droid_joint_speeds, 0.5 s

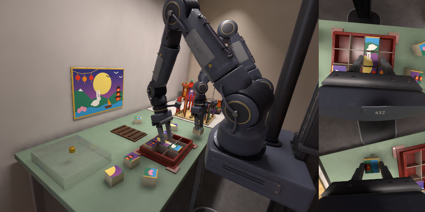R joints -24 40 -9 131 -23 25 45, 287 -111 71, -15 2 -99, 8 100 0, 45. L joints -13 45 -8 112 -14 47 24, 346 144 73, -34 -1 -94, -5 100 0, 53. Torso joints 542. Base. Camera 27 704 404, 53 -80 -27, -81 -58 10

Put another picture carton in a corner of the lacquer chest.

[-0.17, 0.01, 0.40, -0.23, -0.22, 0.47, -0.65, 0.61, 0.11, -0.30, -0.06, 0.32, -0.47, -0.12, -0.55, 0.51, 0.000, 0.000, 0.000, 0.000]
